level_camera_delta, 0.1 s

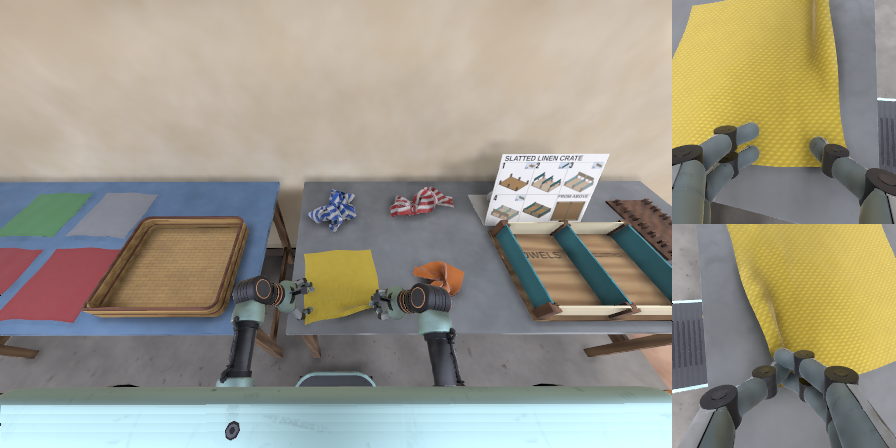R 129 737 242, -39 89 24, 10 -22 97, 0, tips 0 -3 145, 12 -1 146, -12 4 147. L -91 741 260, 49 84 22, 10 19 -98, 44, tips 0 31 145, 12 -30 146, -12 -30 146. Base. Head 0 52. Camera 787, 0 79 61, 100 0 0

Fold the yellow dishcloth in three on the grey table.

R500500500t500514493i500490494m500486494 L500496497493503500501t500500500i500500500m500500500
